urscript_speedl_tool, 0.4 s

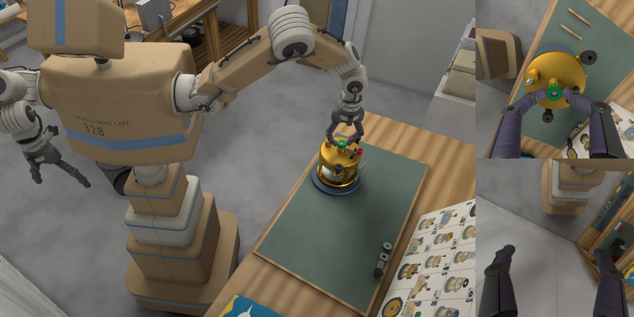R -546 714 603, 0 100 0, 99 0 -16, 126, tips 0 -74 146, 0 74 147. L 265 807 783, 0 100 0, 100 0 -4, 22, tips 0 19 145, 0 -19 146. Base. Camera 999, -6 74 67, 100 8 0

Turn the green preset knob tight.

speedl(in_tool([0.000, 0.000, 0.000, 0.00, 0.00, 0.00]), a=5) # right
rq_move(0) # right
set_thumb([0.000, 0.000, 0.000]) # right
set_index([0.000, 0.000, 0.000]) # right
speedl(in_tool([0.002, -0.001, -0.005, 0.00, 0.01, -1.21]), a=5) # left
rq_move(197) # left
set_thumb([0.000, 0.015, 0.003]) # left
set_index([0.000, -0.017, 0.005]) # left
set_base([0.000, 0.000, 0.000])
